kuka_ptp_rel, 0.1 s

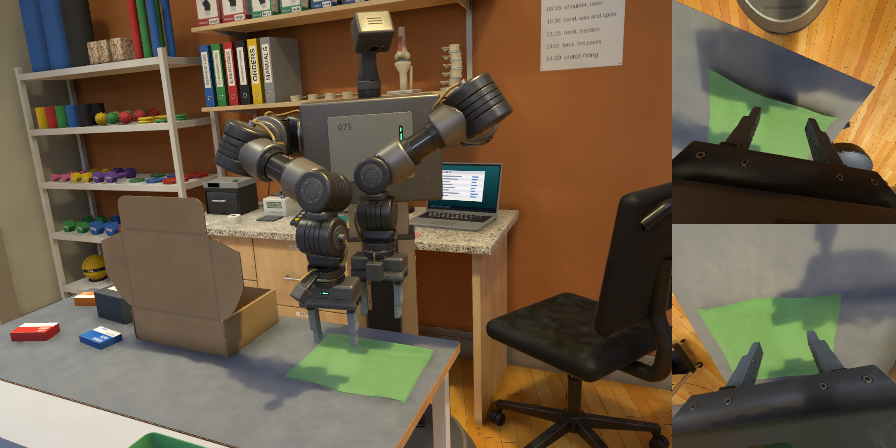R joints 94 1 -115 65 -70 20 -11, 582 -67 86, -10 3 -99, -25 -97 -1, 62. L joints 102 -2 -120 103 -57 3 -1, 459 16 86, 4 -2 -100, 24 97 -1, 62. Torso joints 744. Base. Camera 1538 67 546, -96 -12 -24, -10 99 -7

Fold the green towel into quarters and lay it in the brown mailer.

R: PTP_REL {A1 -0.11, A2 -0.52, A3 -0.09, A4 -0.90, A5 -0.18, A6 0.24, A7 0.54}
L: PTP_REL {A1 0.00, A2 -0.13, A3 -0.02, A4 -0.03, A5 0.06, A6 -0.04, A7 -0.76}
